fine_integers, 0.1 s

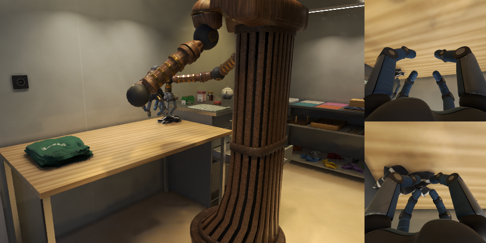R 841 -183 904, 7 1 -100, 71 71 6, 39, tips 0 -30 179, 29 0 179, 0 29 179, -29 0 179. L 562 208 1003, 35 -14 -93, -41 87 -29, 72, tips 0 46 179, 46 0 179, 0 -46 179, -46 0 179. Base. Camera -762 1294 1319, 68 -70 -22, -72 -69 0
84051,-18307,90351,11772,28413,568,3928,0,-2970,17875,2921,12,17862,-5,2918,17863,-2932,-2,17873,56222,20818,100348,-6622,27293,-3250,7199,0,4583,17892,4557,-10,17884,14,-4576,17865,-4574,-37,17893,0,0,0

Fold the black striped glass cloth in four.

84299,-18650,90417,11813,28495,467,4767,0,-3335,17876,3349,12,17866,-6,3345,17867,-3354,-2,17877,56206,20809,100359,-6619,27289,-3256,7216,0,4527,17890,4504,-10,17876,13,-4549,17858,-4549,-37,17886,1,4,1
